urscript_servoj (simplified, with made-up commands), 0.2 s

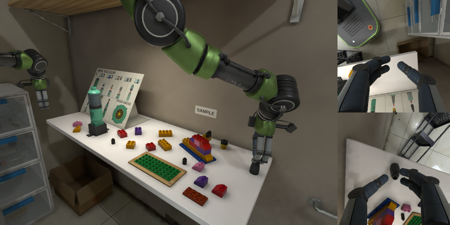R joints 71 27 43 43 -65 89, 315 -703 64, 0 1 -100, -100 -4 0, 24, tips 0 -20 144, 12 21 146, -12 21 146. L joints 0 -16 102 -34 -63 -120, 399 275 102, 0 0 -100, 63 77 0, 15, tips 0 17 146, 12 -16 147, -12 -16 147. Torso joints 756. Base. Camera -256 -548 380, 91 24 -32, 27 -96 3
right: servoj([1.2459, 0.4668, 0.7564, 0.7549, -1.1273, 1.5559])
right: rq_move(206)
right: set_thumb([0.000, -0.020, 0.144])
right: set_index([0.012, 0.021, 0.146])
right: set_middle([-0.012, 0.021, 0.146])
left: servoj([0.0024, -0.2746, 1.7760, -0.5906, -1.0918, -2.0922])
left: rq_move(224)
left: set_thumb([0.000, 0.017, 0.146])
left: set_index([0.012, -0.016, 0.147])
left: set_middle([-0.012, -0.016, 0.147])
set_torso([0.756])
set_base([0.000, 0.000, 0.0000])

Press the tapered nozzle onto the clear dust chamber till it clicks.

right: servoj([1.2449, 0.5050, 0.6432, 0.7825, -1.0704, 1.4970])
right: rq_move(216)
right: set_thumb([0.000, -0.019, 0.144])
right: set_index([0.012, 0.019, 0.145])
right: set_middle([-0.012, 0.019, 0.145])
left: servoj([0.0037, -0.2751, 1.7764, -0.5899, -1.0907, -2.0932])
left: rq_move(223)
left: set_index([0.012, -0.015, 0.147])
left: set_middle([-0.012, -0.017, 0.147])
